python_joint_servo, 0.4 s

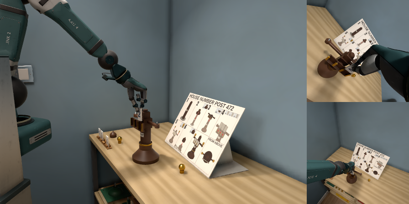R joints 59 5 131 4 -12, 302 -395 1066, -7 -12 -99, 64 -76 5, 0, tips 15 40 124, 16 55 125, 6 45 63. Torso joints 679. Base. Camera -612 -610 1278, 97 16 -19, 17 -99 0
arm.servo_j([1.037, 0.084, 2.285, 0.070, -0.208])
arm.gripper.move(0.000)
arm.move_thumb(0.015, 0.040, 0.124)
arm.move_index(0.016, 0.055, 0.125)
arm.move_middle(0.006, 0.045, 0.063)
torso.move(0.679)
base.move(0.000, 0.000, 0.000)

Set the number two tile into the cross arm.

arm.servo_j([1.043, 0.085, 2.285, 0.069, -0.213])
arm.move_thumb(0.016, 0.048, 0.122)
arm.move_index(0.017, 0.047, 0.122)
